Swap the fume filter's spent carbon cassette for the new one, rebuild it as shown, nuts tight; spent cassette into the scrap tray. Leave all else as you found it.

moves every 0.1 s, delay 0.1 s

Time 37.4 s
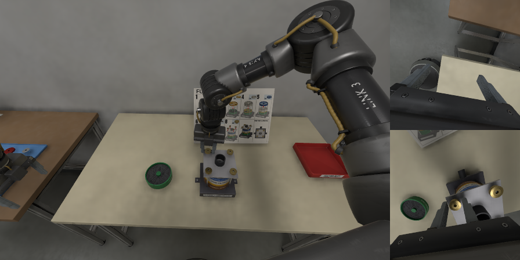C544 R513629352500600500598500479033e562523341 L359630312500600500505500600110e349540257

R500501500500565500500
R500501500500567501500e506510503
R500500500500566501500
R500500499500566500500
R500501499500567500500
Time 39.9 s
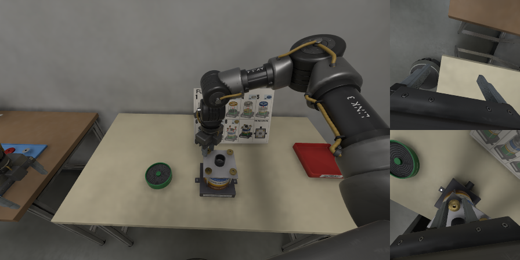C544 R513630351500600500570501572027e568536344 L358630312500600500505500600110e348540257

hold
hold
R501499501501486500500
R501499501501463500500
R501499501501443500500
R501499501501435500500e496489498
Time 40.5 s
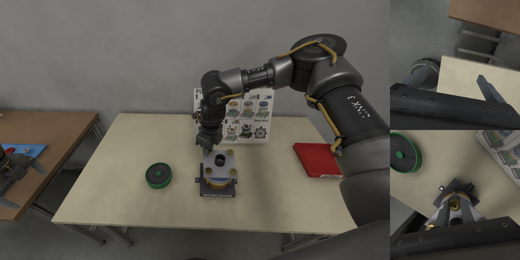C544 R513630351499600500554500584025e569536344 L359630312500600500505500600110e349540257

R501499501501433500500
R501499501501433500500
R501499501501432500500e494487497
R501498501501432500500
R501498501501432500500
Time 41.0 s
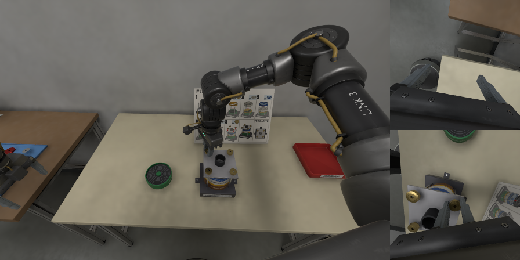C544 R513630351499600499449500586025e567532343 L359631312500600500505500600110e349540257

R501498501501432500500e495489497
R501498501501432500500
R501498501501432500500
R501498501501433501500e499495498
R500498501501433501500
